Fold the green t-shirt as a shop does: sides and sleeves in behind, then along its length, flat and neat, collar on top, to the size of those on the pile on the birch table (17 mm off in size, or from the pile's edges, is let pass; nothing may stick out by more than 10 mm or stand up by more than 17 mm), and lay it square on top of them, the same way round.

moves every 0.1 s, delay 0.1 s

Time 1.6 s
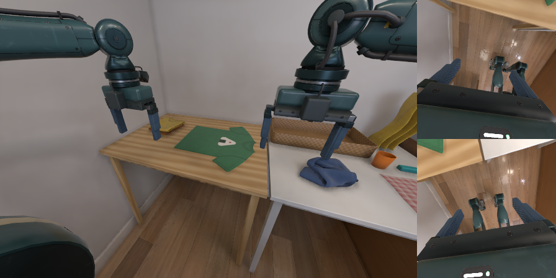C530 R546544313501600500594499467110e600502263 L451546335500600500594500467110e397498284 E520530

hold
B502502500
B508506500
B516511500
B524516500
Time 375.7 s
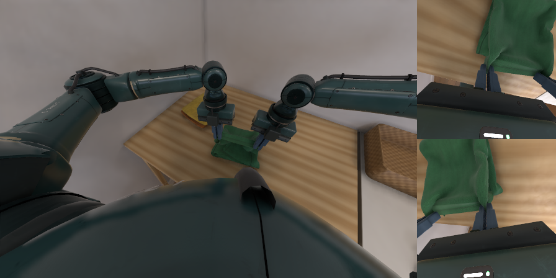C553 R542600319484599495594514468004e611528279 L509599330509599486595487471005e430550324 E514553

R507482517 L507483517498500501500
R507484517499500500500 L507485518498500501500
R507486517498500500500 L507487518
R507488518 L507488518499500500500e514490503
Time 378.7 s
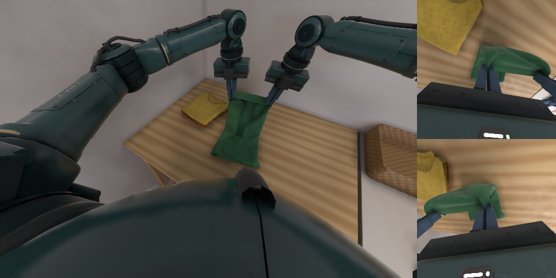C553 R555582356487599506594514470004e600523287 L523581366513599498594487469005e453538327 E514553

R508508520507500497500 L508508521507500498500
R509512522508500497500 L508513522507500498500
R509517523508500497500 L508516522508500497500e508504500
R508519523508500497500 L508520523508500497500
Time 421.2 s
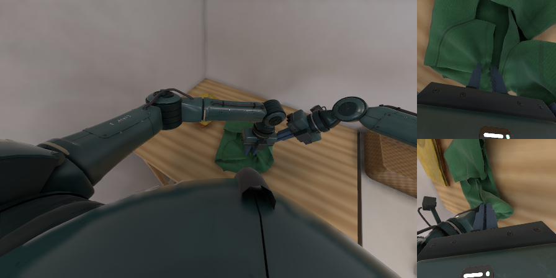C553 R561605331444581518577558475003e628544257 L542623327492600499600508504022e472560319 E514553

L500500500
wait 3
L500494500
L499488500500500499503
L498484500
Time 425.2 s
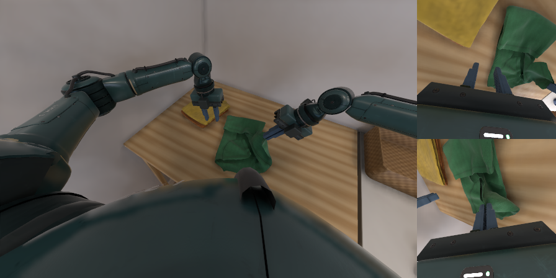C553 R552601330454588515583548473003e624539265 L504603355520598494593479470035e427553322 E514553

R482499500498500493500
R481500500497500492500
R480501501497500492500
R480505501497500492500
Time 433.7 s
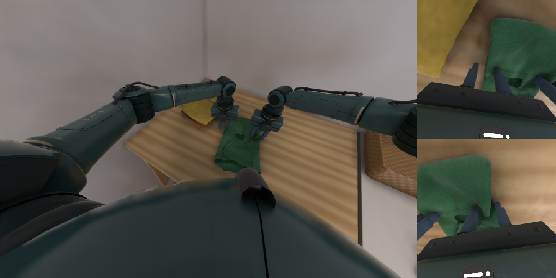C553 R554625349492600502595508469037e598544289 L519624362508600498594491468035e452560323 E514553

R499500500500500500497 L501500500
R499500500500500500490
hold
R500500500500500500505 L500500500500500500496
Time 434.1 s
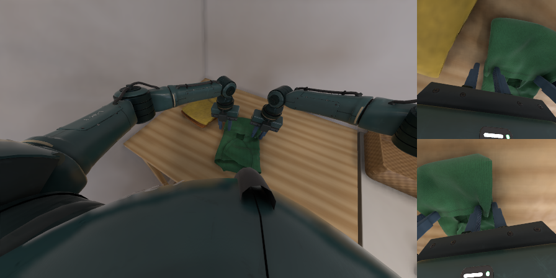C553 R554625349492600502595508469022e598544289 L520624362508600497594491468031e452560323 E514553

hold
R500500501 L501500499
hold
hold
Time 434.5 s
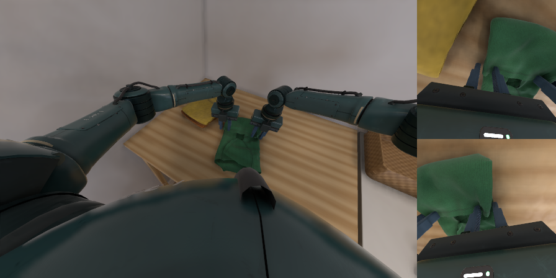C553 R554625349492600502595508469027e598544289 L520624362508600497594491468027e452560323 E514553

R500500500500500500494 L500500500500500500495
R499500500
hold
hold
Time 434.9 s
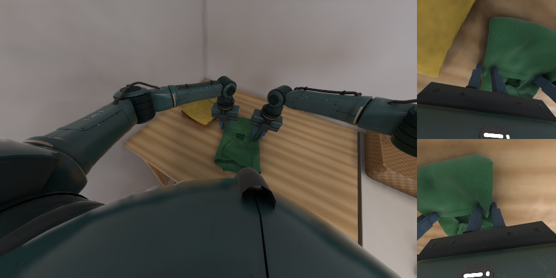C553 R554625349492600502595508469021e598544289 L520624361508600497594491468022e452560323 E514553

R500500500500500500496 L501500500500500500494
hold
R499500500
R499500500500500500495 L500500500500500500496
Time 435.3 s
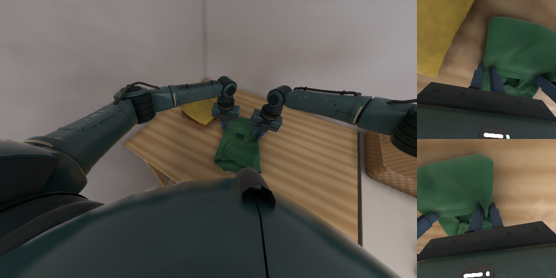C553 R553625349492600502595508469017e598544289 L520624361508600497594491468016e452560323 E514553

L501500500
R499500501
hold
R500501500500500500494 L500500500500499500494
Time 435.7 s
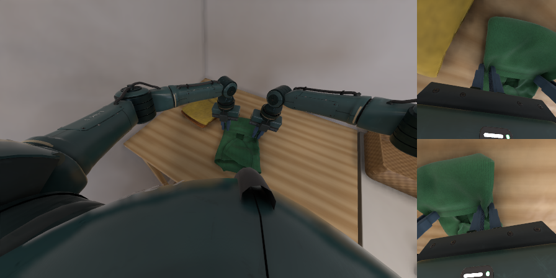C553 R553625350492600502595508469012e598544290 L520624361508600497594491468012e453560323 E514553

R500501500500500500494 L501500499500499500494
R499500500 L501501499500500500500
hold
L500501500
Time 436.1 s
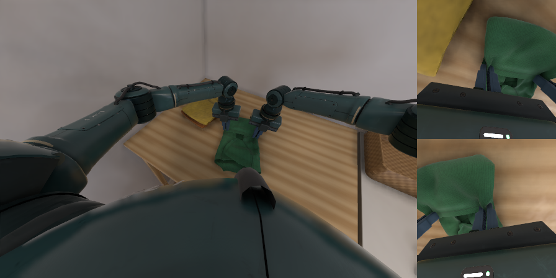C553 R553625350492600502595508469005e597544290 L521624361509600498595491469005e453560323 E514553

R500500500500500500490
hold
hold
R500496502 L500497501
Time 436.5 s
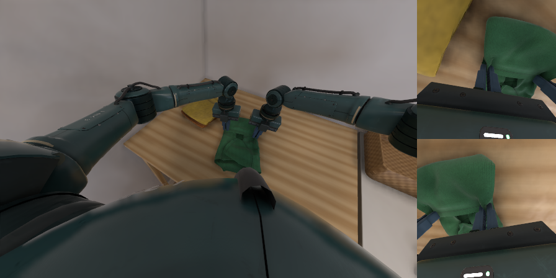C553 R553625350492600502595508469004e597544290 L521624361509600498595491469005e453560323 E514553

R501491503500500501500 L500492502
R501487503501500502500 L501487503499500499500
R501484504 L501484503
R501483504501500501500 L500483503499500499500e498489503
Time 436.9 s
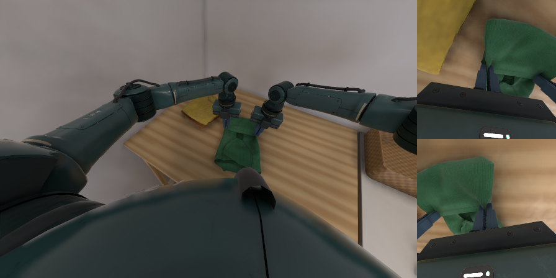C553 R553620351491599503595510469004e598543289 L521620362509600497595490469005e453558323 E514553

R501484504500500502500 L501484504499500498500
R502486503500500502500 L501486504
R501489503 L501489502
R500494502
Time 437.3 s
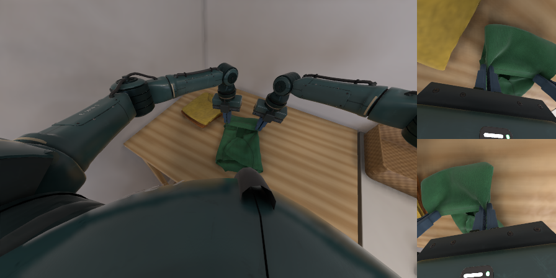C553 R553614352488599503594512469004e599540289 L521613364511599496594488469005e452555324 E514553

L500498500
hold
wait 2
R500502499501500502500 L500502500499500497500
R500505498502500505500 L500503499499499495500
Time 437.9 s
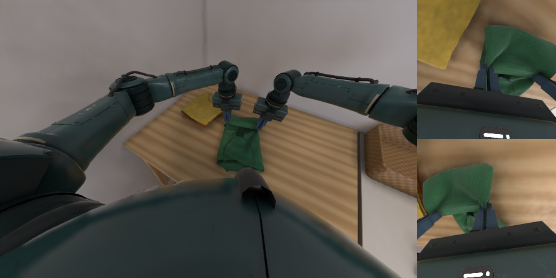C553 R553613353488599503594512469004e599540289 L521612364511599496594488469005e452554325 E514553

R500507498503500507500 L499505498498499494500
R499508498503500508500 L499505498497500492500
R500510497503501509500 L499506498497500491500
R499510497504500510500 L499506498497500490500
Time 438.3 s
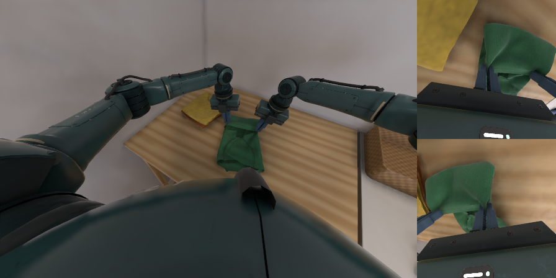C553 R553616352479598507593522470004e603543286 L521614363521598493593478470005e448557324 E514553

R499510497504500509500 L500506497497500490500
R499510497503500508500e509507491 L499505498497500491500
R499507498502500507500e507506492 L499505498498500493500
R500505498502500506514 L499504499498500495500
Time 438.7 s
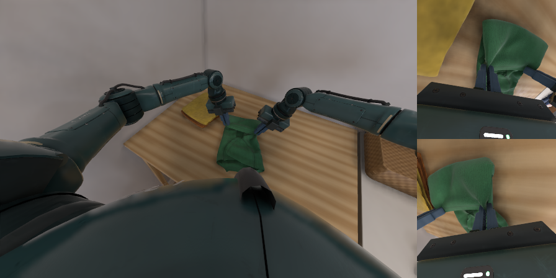C553 R553620350466593512589536471004e608547282 L521616362535593489589464471005e442561322 E514553

R502504498 L500502499499500497500
R504503498500500501525
R504501499500500500500 L500500500
R504501499
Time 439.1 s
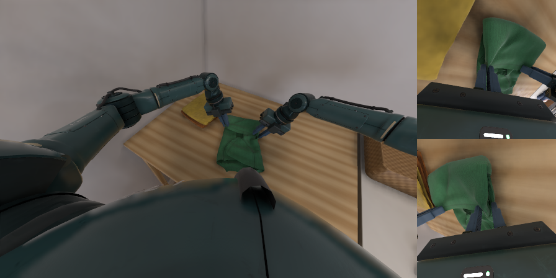C553 R554622350461591513587541472027e610550279 L521618361539591487587459472005e440563322 E514553

hold
hold
hold
R500497500499500499500
R500494500499500497497
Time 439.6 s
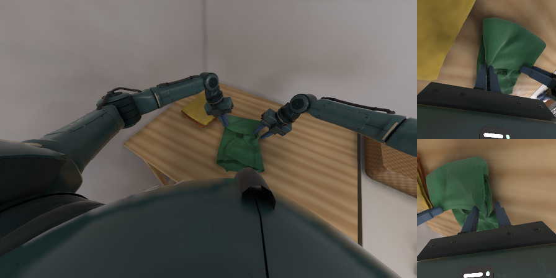C553 R555622349461591513587541472035e611550279 L521618362539591487587459472005e440563322 E514553

R500491500498500495500 L500501500
R500491500498500494496 L501501499
R499493500498500493500
R498496500497500493500 L500501500
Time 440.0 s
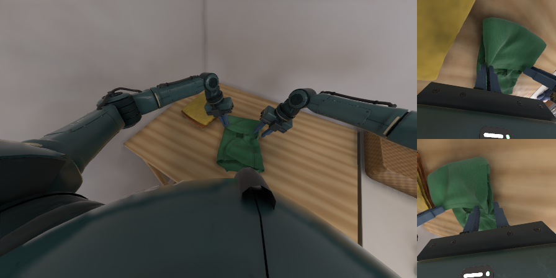C553 R555619349467594511589534471030e610546281 L521618361539591487587459472005e441563322 E514553

R496498501496500491500 L500502500
R494500501496500490497
R495500501497500491500
R497501500497500493500 L500501500
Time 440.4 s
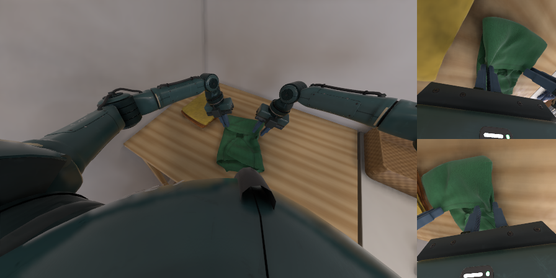C553 R553618350480598507593521469027e604543285 L521618361539591487587459472005e441564322 E514553

R498504501
R500507501 L501501500
R500510500 L501501500
R500511500e497502502 L500501500500500501500
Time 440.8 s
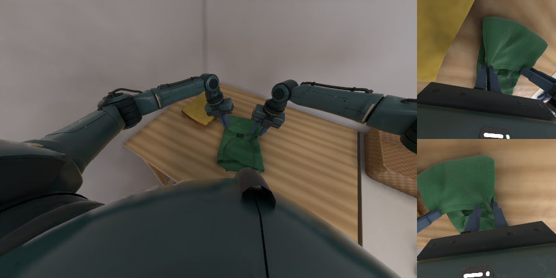C553 R552619350486599504594514469027e601543288 L521619361539591487587459472005e441564321 E514553

R500511499
R500508500 L500500500
R500505500
hold
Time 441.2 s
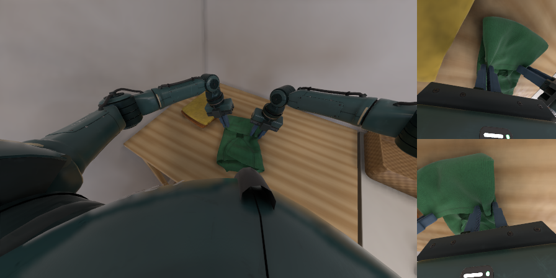C553 R552624350486599504594514469027e600545288 L521619361538592487587460472005e441564322 E514553

R500500500
hold
R500500500500500499495
R501500500 L501500499
R501500499500500500496 L502500499
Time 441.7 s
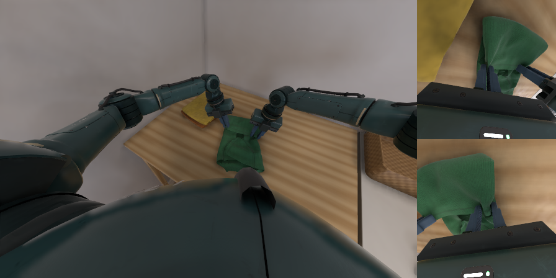C553 R552624350487599504594514469022e599545288 L521619361538592487587460472005e441564322 E514553

R501499499 L502500499
R501499500500500500497 L502500500
R502500500 L502500500
R502500500500500500496 L502500499
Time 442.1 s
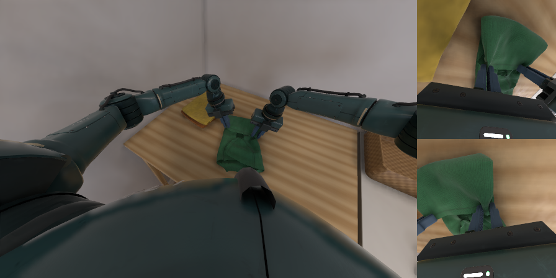C553 R553624350487599504594514469016e600545288 L522619361538592487587460472005e442564322 E514553

R501500499 L502500499
R501500499500500500494 L502500499
R502499499500500500494 L502500500
R503499499 L502500500
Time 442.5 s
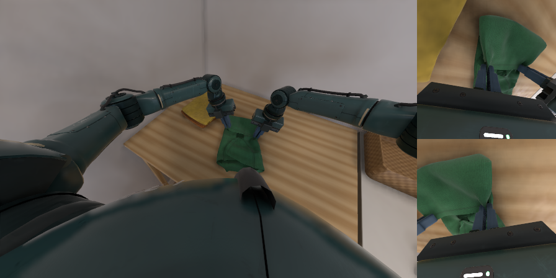C553 R553624349487599504594514469005e600545288 L523619361538592487587460472005e443564322 E514553

hold
hold
hold
R500497501 L500498500500500499500
R501493502 L500496501499500497500
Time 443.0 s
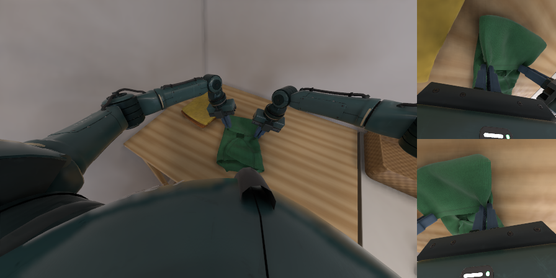C553 R554624349487599504594514469005e601544287 L524619361538591487587460472005e443564322 E514553

R501489503 L500494502499500496500
R501487503 L500493503499500496500
R501486503500499500500 L501492502499500496500
R501487503 L501492502498500496500
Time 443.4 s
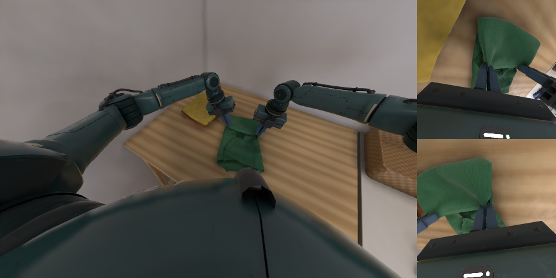C553 R554619350487599504594514469005e601543287 L524616361544589486585454472005e442564321 E514553

R501489503 L501494502499500496500
R500492502 L501495502499500497500
R500495501
R500498501
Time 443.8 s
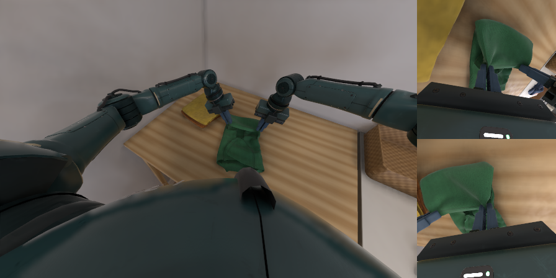C553 R555614351487599504594514470005e601541288 L524614362548586485582450473005e441564321 E514553

hold
hold
R499502500 L498502500501500501500
R497503500 L497504500501500503500
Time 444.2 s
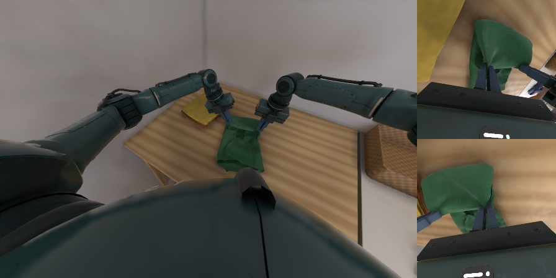C553 R555614352487599504594514470005e601540288 L524614362548586484582450473005e441564321 E514553

R496504500 L495506500501499504500
R495506500 L495507499502500505500
R495506500 L494508499502500506500
R496506500 L494508500501500506500
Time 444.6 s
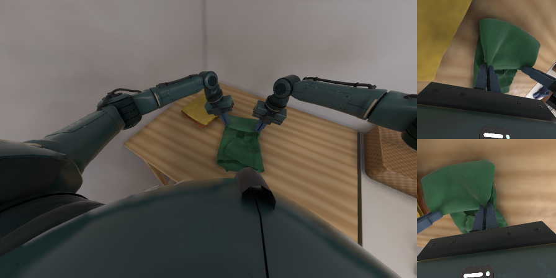C553 R553616352487599504594514470005e600541288 L522617362542590487586456472005e441564321 E514553

R497505500 L495507500501500505500
R497504500 L496505500501500503517e500496502
L495503500501500502500
L492501502500500501540
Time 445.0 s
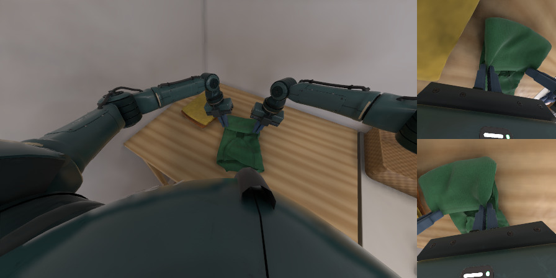C553 R551618352487599504594514470005e599543289 L520619362536593488588462472011e441563322 E514553

L491500503500500500500
L490499503500500500526
L493498501
L497497501
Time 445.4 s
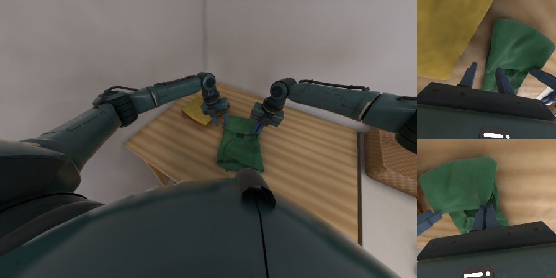C553 R551618352487599504594514470005e599543289 L516619363535593488588463472047e439562322 E514553

L499498501
hold
hold
hold
L500503499500500499500
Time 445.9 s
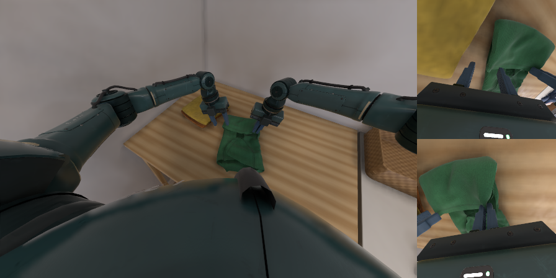C553 R551618352487599504594514470005e599543289 L515618363535593488588463472050e438562322 E514553

R500501500 L501505499500500499497
R500502500 L501507500500500498500
R500502500501501500500 L502508499499500498500
R499502500 L501509499499500498500
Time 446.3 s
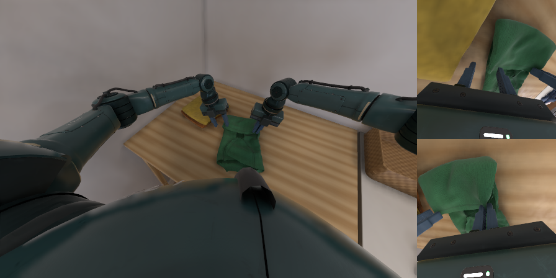C553 R551619352487599504594514470005e599543289 L516621363538592488587461472047e438563321 E514553

R500502500 L502509499500500498497
R500502500 L501508500500500498500
R500502500 L501506499
hold
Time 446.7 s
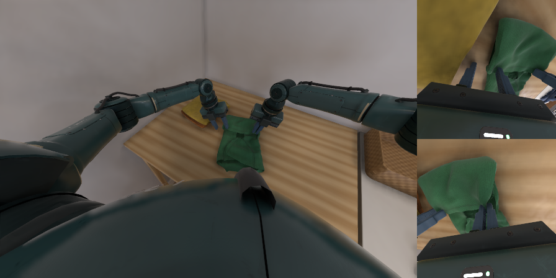C553 R551619352487599505594514469005e599543289 L516624363540591488586458472044e438566320 E514553

hold
hold
L502502499499500499495
L503501499499500499490
hold
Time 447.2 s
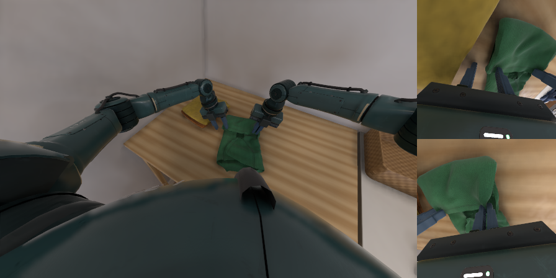C553 R551620352487599505594514469005e599543289 L517624363540591487586458472037e438566320 E514553

L503499499500500500494
L503498499
L502498499500500500495
L502499499
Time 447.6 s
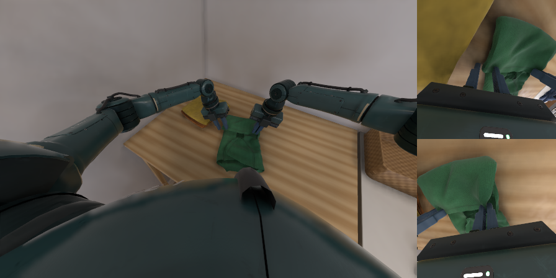C553 R551620352487599505594514469005e599543289 L518624362540591487586458472024e439566320 E514553

L502499499500500500493
L503499499
L503499499500500500496
L502499500
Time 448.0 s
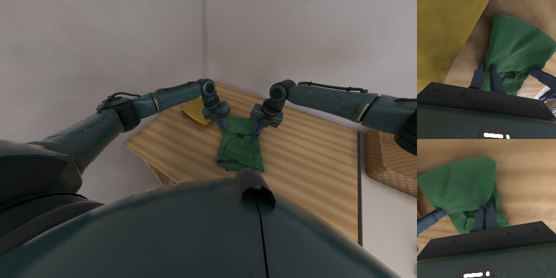C553 R551620352487599505594514469005e599543289 L519624362540591487586457472013e439566320 E514553

L502498500500500500494
L503498499500500500494
L503499498
hold
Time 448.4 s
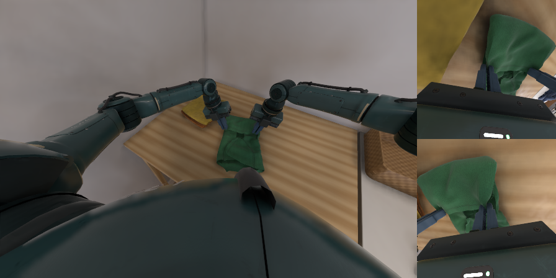C553 R551620352487599505594514469005e599543289 L520623362540591487586458472004e440566321 E514553

L500500500
hold
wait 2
R500497500500500501500 L501496501501500501500
R501495501 L501492502501500503500
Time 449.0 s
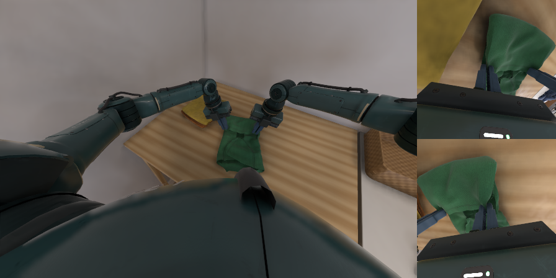C553 R551620352487599505594514469005e599543289 L520623361540591487586458472004e440566321 E514553

R502493502500500501500e501494500 L501488503501501504500
R502491503500500501500 L501486504502501504500
R502490503500500502500 L501485503502500505500
R502491502 L502484503501500505500
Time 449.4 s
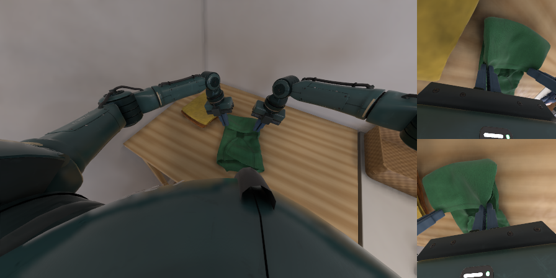C553 R552616352485599505594516469005e600541289 L521617363535593489588464471004e442562322 E514553

R502493502500499501500 L501487503501500504500
R501494502 L500491503501500503500
L500495501
R500499500
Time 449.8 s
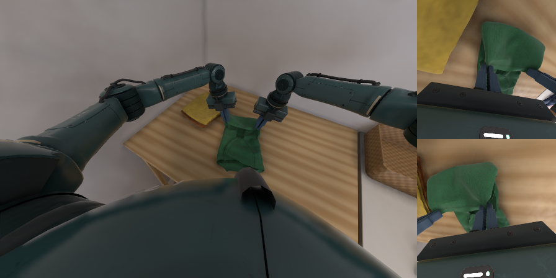C553 R552613353483598505594517470005e600540288 L521612364530595490590469470004e444558324 E514553

hold
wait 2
R500497501501500500500 L501497501501500500500
R501493502 L501494502
R502490503502500500500 L501491502501499500500
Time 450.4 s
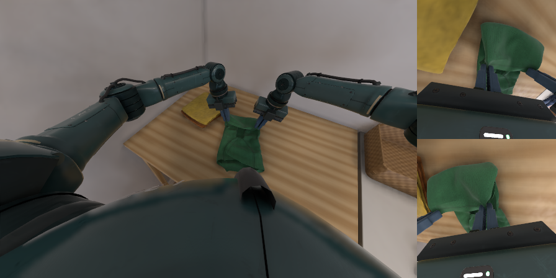C553 R552613353483598505594517470005e600540288 L521611364530595491590469470004e445558324 E514553

R501490504 L501490503502499500500e499492502
R501489505502499500500 L501489504502499500500
R501488505502499499500 L501488505502499500500
R502487506502500499500 L501487505502499500500
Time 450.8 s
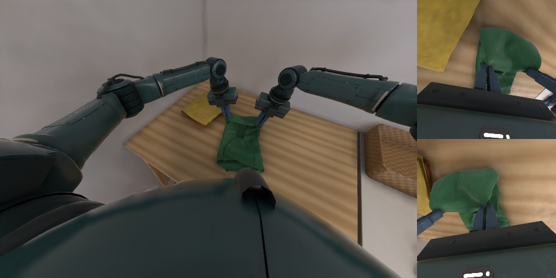C553 R553608355483598508594518471005e601538288 L522607365530595493591470470004e444555324 E514553

R502486507502499499500 L502487506502499500500
R503486508503499499500 L502486507503499500500
R503485508503499499500 L502485507503499500500
R503485509503499499500 L502485507503499500500
